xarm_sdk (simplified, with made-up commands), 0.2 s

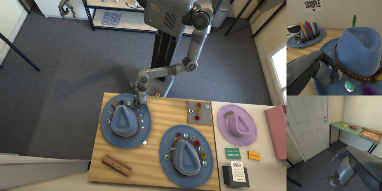R 295 -670 1130, 25 44 -86, 77 -63 -10, 31, tips 17 14 123, 26 79 125, 6 44 75, -13 40 67. L 590 59 902, 36 -35 -86, -52 -84 13, 0, tips 17 -35 122, 24 -56 123, 6 -44 74, -13 -40 66. Base. Camera 912 257 1963, -36 -16 -92, -48 88 4
right.set_servo_cartesian([294.6, -669.7, 1130.4, -173.3, -29.5, 47.3])
right.set_gripper_position(278)
right.move_thumb(16.9, 13.5, 123.4)
right.move_index(26.5, 79.1, 124.9)
right.move_middle(5.6, 43.8, 74.9)
right.move_ring(-13.1, 40.1, 66.6)
left.set_servo_cartesian([590.3, 59.3, 902.5, 171.6, -29.1, -27.6])
left.set_gripper_position(0)
left.move_thumb(17.5, -35.2, 122.0)
left.move_index(24.4, -56.3, 123.1)
left.move_middle(5.6, -43.9, 74.4)
left.move_ring(-13.1, -40.3, 66.0)
base.move(0.0, 0.0, 0.0)

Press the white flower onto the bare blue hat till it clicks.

right.set_servo_cartesian([294.6, -669.4, 1130.7, -173.3, -29.5, 47.3])
right.move_thumb(17.0, 13.3, 123.4)
right.move_index(26.1, 78.6, 124.8)
right.move_middle(5.6, 43.8, 75.0)
right.move_ring(-13.3, 40.1, 66.7)
left.set_servo_cartesian([590.1, 60.1, 899.4, 171.6, -29.1, -27.7])
left.move_thumb(18.5, -48.2, 118.0)
left.move_index(23.4, -44.3, 118.2)
left.move_middle(5.6, -43.9, 73.4)
left.move_ring(-13.1, -40.3, 65.0)
base.move(-0.2, 0.0, 0.0)
